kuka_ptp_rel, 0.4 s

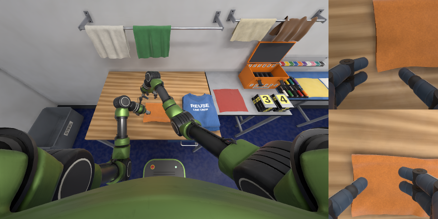R joints -29 39 62 27 -85 109, 631 108 957, 11 -15 -98, 14 -98 16, 44, tips 0 -31 146, 12 30 146, -12 30 147. L joints 2 -1 116 43 -105 86, 488 159 954, 28 -3 -96, -18 -98 -2, 44, tips 0 31 146, 12 -30 147, -12 -30 147. Torso joints 693. Base. Head 0 60. Camera 101 1 1682, 50 0 -87, 0 -100 0

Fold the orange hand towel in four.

R: PTP_REL {A1 -1.44, A2 4.14, A3 -7.56, A4 -0.63, A5 5.53, A6 6.62}
L: PTP_REL {A1 0.27, A2 0.44, A3 -0.10, A4 1.22, A5 2.40, A6 5.49}
L: GRIP(44.3)
